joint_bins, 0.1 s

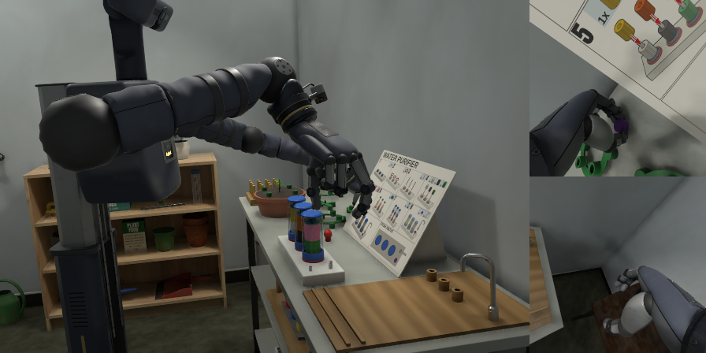R joints 103 78 -91 121 62 -92 78, 484 -397 311, 0 0 -100, 79 -61 0, 62, tips 15 8 124, 24 85 125, 7 85 125, -10 40 66, -21 39 60. L joints 61 45 -73 40 80 -34 -13, 680 507 22, 0 14 -99, -100 6 1, 19, tips 15 -29 124, 24 -62 126, 6 -63 125, -10 -40 64, -21 -39 58. Torso joints 713. Base. Camera 409 -1096 502, -5 98 -20, 100 4 -5

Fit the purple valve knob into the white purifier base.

128 128 128 128 128 128 128 164 128 128 128 128 128 128 128 128 128 128 128 128 128 128 128 132 132 128 136 124 122 133 10 128 129 129 128 128 128 128 128 128 128 128 127 128 128 127 128 128 128 128
